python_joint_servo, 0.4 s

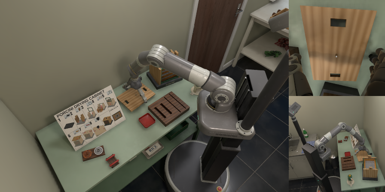R joints 13 67 -23 83 25 43 -24, 596 -296 55, 0 -1 -100, 76 -65 1, 152, tips 0 -115 160, 30 117 161, 0 117 161, -30 117 161. Torso joints 980. Base. Camera 372 781 1357, 9 -63 -77, -99 -12 -1
arm.servo_j([0.223, 1.165, -0.406, 1.457, 0.438, 0.751, -0.411])
arm.gripper.move(0.152)
arm.move_thumb(0.000, -0.115, 0.160)
arm.move_index(0.030, 0.117, 0.161)
arm.move_middle(0.000, 0.117, 0.161)
arm.move_ring(-0.030, 0.117, 0.161)
torso.move(0.980)
base.move(0.000, 0.000, 0.000)

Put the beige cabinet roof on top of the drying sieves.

arm.servo_j([0.247, 1.225, -0.377, 1.420, 0.464, 0.712, -0.412])
arm.move_thumb(0.000, -0.116, 0.159)
arm.move_index(0.030, 0.114, 0.162)
arm.move_middle(0.000, 0.114, 0.163)
arm.move_ring(-0.030, 0.114, 0.162)
base.move(0.000, 0.000, 0.001)
